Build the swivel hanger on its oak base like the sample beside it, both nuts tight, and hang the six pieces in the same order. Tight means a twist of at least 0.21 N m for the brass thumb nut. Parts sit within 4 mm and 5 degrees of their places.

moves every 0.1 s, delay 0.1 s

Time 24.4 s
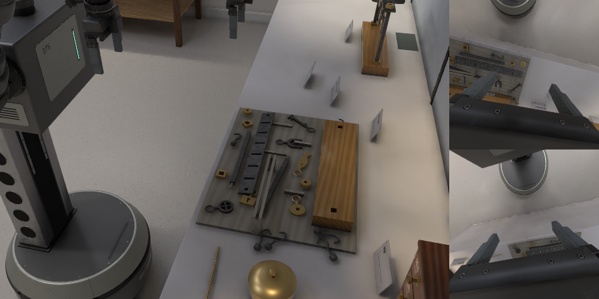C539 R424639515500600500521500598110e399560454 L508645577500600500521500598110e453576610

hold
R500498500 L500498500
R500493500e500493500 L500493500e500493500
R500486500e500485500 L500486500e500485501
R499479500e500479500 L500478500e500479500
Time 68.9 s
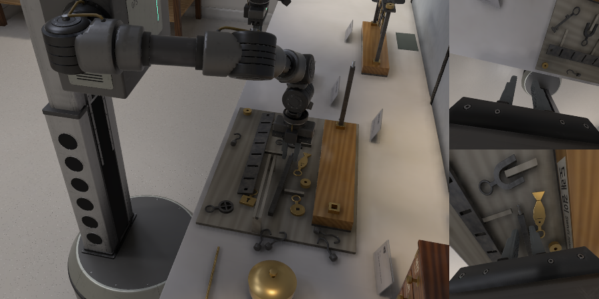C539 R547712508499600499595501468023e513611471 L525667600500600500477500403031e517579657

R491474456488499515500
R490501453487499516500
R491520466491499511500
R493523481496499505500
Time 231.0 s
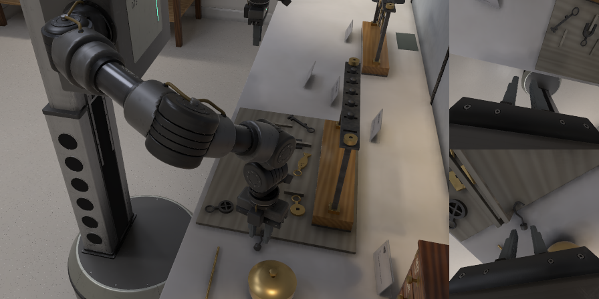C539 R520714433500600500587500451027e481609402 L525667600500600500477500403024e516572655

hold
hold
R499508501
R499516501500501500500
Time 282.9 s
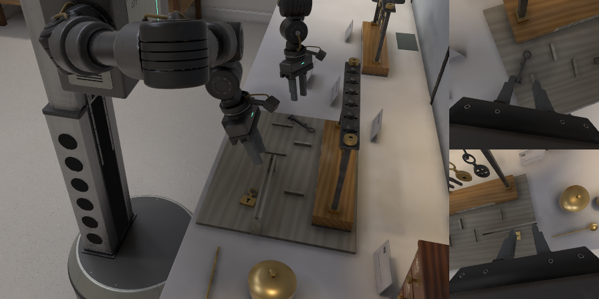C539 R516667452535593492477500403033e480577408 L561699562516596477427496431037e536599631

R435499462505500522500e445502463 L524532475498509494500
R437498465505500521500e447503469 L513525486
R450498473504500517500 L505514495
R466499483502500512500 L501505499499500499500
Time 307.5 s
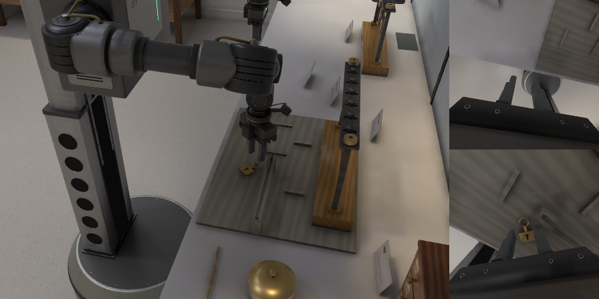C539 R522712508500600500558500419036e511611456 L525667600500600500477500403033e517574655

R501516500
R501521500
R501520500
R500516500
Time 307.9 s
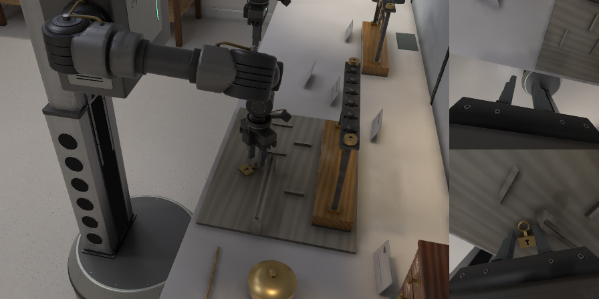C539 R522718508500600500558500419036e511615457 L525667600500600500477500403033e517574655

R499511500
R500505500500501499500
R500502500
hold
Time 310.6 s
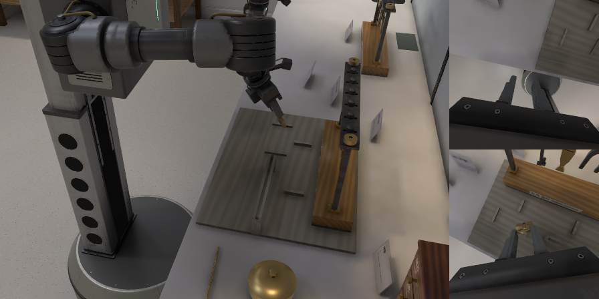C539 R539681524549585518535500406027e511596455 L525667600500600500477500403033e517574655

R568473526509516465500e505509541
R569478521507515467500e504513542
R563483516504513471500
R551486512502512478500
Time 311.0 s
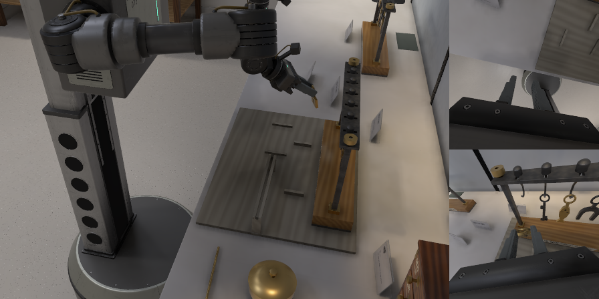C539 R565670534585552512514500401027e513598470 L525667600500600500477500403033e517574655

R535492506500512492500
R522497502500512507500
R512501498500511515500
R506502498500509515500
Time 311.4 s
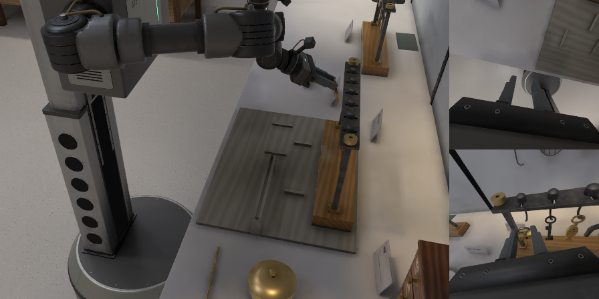C539 R579667536588547498497500400027e513603481 L525667600500600500477500403033e517574655

R503502498500505510500
hold
hold
hold
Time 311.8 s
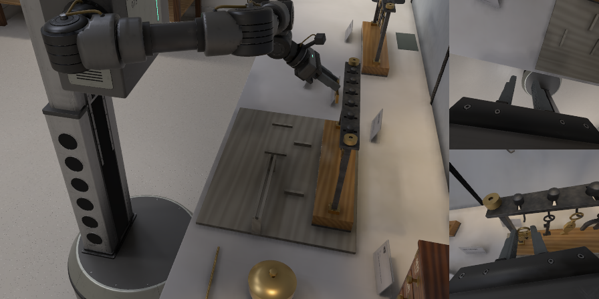C539 R580668536581558493491500400027e512603485 L525667600500600500477500403033e517574655

hold
R505500498
R510502497500499500500
R513502496500500500500
R513502496500501500500
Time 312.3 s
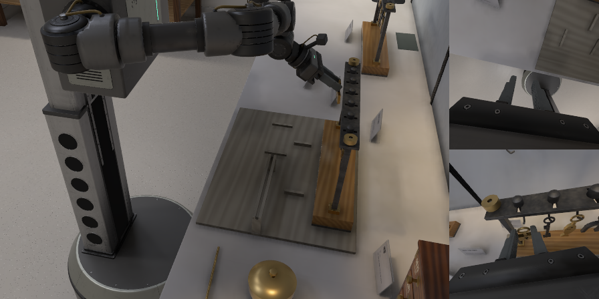C539 R582668535582557493492500400027e512603484 L525667600500600500477500403033e517574655

R511503497500503500500
R510504498500504500500
R508506499500505500500
R507507499500504499500
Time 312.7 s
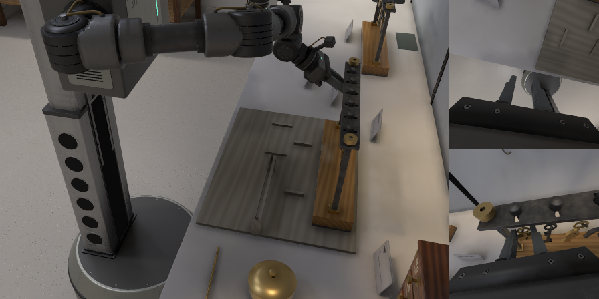C539 R586669534581558490488500401027e512605486 L525667600500600500477500403033e517574655

R505507499500503499500
R503506499500502500500
R501504500
hold
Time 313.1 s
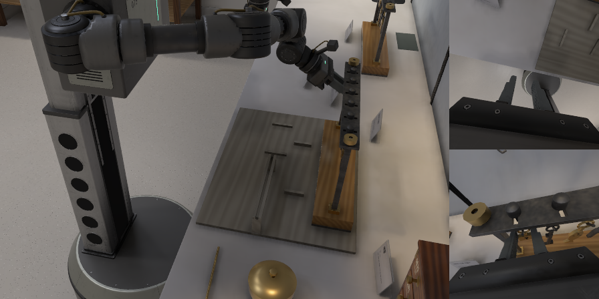C539 R589672534581557486483500401027e511607489 L525667600500600500477500403033e517574655

R500501500
hold
hold
R500501500500500500506
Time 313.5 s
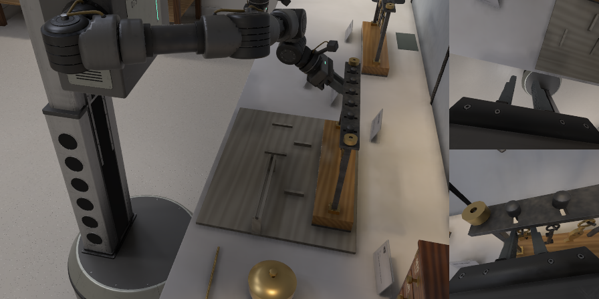C539 R589672534581557486483500401027e511608490 L525667600500600500477500403033e517574655

hold
hold
hold
hold
hold
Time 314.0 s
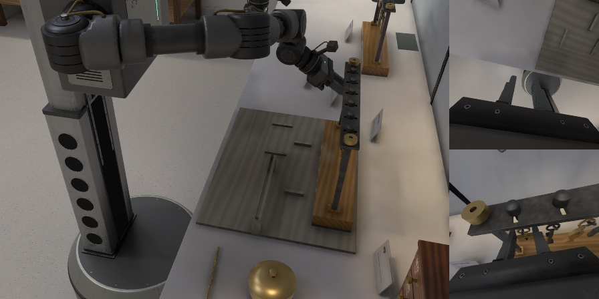C539 R589673534581557486483500401033e511608490 L525667600500600500477500403033e517574655

hold
hold
hold
hold
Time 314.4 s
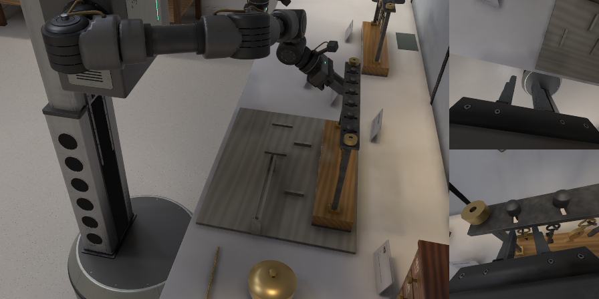C539 R589673534581557486483500401033e511608490 L525667600500600500477500403033e517574655

hold
hold
hold
R488492500
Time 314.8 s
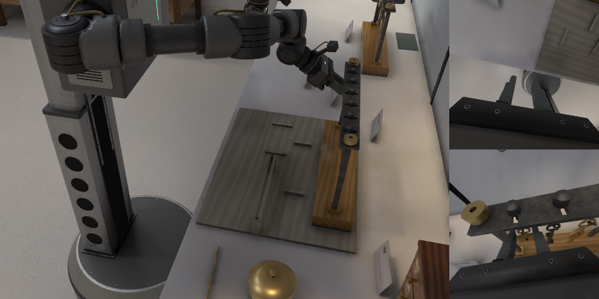C539 R589673534581557486483500401033e511608490 L525667600500600500477500403033e517574655

R475485499
R463485489500498500500
R457491475500495500500e504483466
R456500462500494500500e502473463
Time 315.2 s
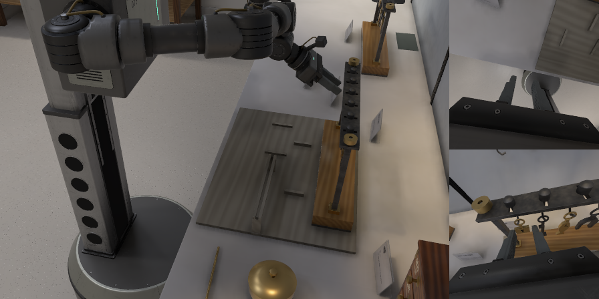C539 R578668531581557488485500401033e512605485 L525667600500600500477500403033e517574655

R458507453500493500500e499462466
R459512449500493500500e496461468
R459512448500493500500e496475465
R460512450500493500500e496491460
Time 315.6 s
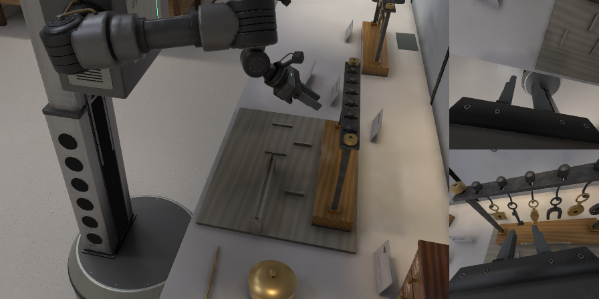C539 R561671514583556497496500400033e512593471 L525667600500600500477500403033e517574655

R462512453500494500500
R471509463500495500500
R480506475499497500500
R490503487499498500500
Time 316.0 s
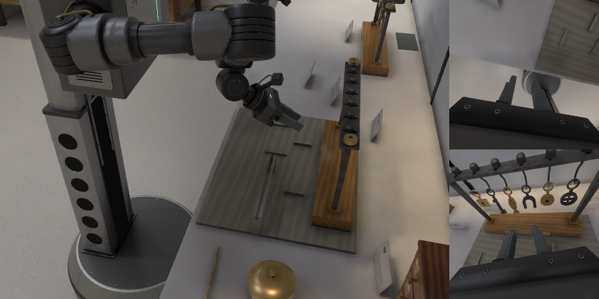C539 R548675497583556503504501400033e510591456 L525667600500600500477500403033e517575655

hold
hold
hold
hold
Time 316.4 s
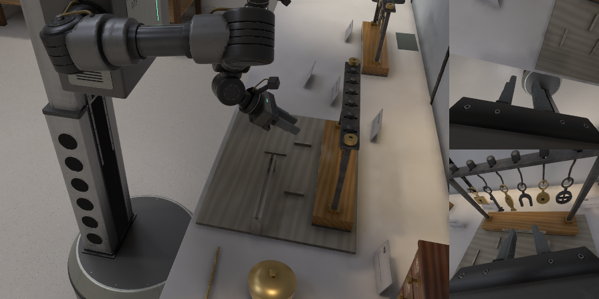C539 R546675495583556504505500400033e509592452 L525667600500600500477500403033e517574655

hold
hold
hold
hold
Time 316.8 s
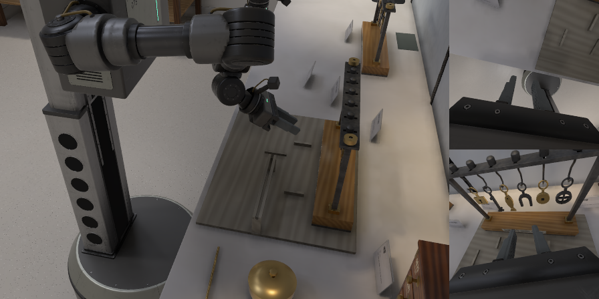C539 R546675495583556504505500400033e509592452 L525667600500600500477500403033e517574655

hold
hold
hold
hold
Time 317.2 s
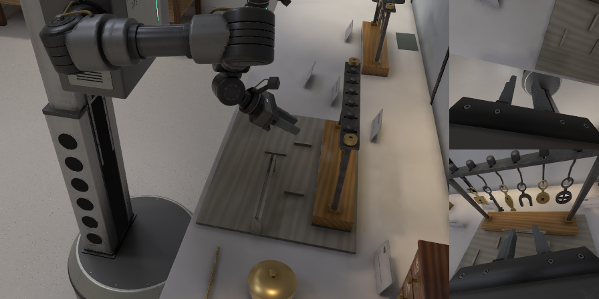C539 R546675495583556504505500400033e509592452 L525667600500600500477500403033e517574655

done
